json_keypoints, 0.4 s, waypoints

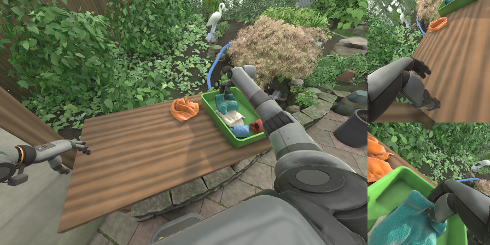R 693 -515 92, -6 1 -100, 100 1 -6, 3, tips 13 39 122, 24 57 124, 6 60 125, -13 53 121. L 471 301 123, 1 0 -100, -76 65 -1, 69, tips 16 -4 124, 27 -90 125, 6 -90 125, -16 -90 121. Base. Camera 125 -26 581, 64 -23 -73, -33 -94 0
{"right": {"points": [699.2, -515.9, 212.1, 680.9, -515.2, 93.0, 704.3, -515.0, 91.7], "thumb": [12.9, 38.9, 122.2], "index": [24.4, 57.5, 124.4], "middle": [5.6, 60.2, 125.4], "ring": [-13.1, 53.2, 121.2]}, "left": {"points": [470.5, 301.3, 243.5, 437.0, 330.1, 123.2, 505.4, 272.4, 123.7], "thumb": [16.5, -3.9, 123.8], "index": [27.5, -89.6, 124.9], "middle": [5.6, -90.0, 124.8], "ring": [-16.4, -90.1, 121.4]}, "base": [0.0, 0.0, 0.000]}

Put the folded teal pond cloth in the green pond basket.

{"right": {"points": [714.2, -516.0, 193.1, 699.1, -515.8, 73.6, 719.1, -515.7, 72.7], "thumb": [19.6, 61.2, 112.7], "index": [23.4, 43.5, 118.4], "middle": [5.6, 50.0, 121.3], "ring": [-13.2, 52.0, 120.8]}, "left": {"points": [470.5, 301.2, 243.4, 436.9, 330.2, 123.2, 505.6, 272.1, 123.6], "thumb": [16.6, -4.2, 123.8], "index": [27.2, -89.1, 124.9], "middle": [5.6, -90.2, 124.8], "ring": [-16.2, -89.8, 121.4]}}
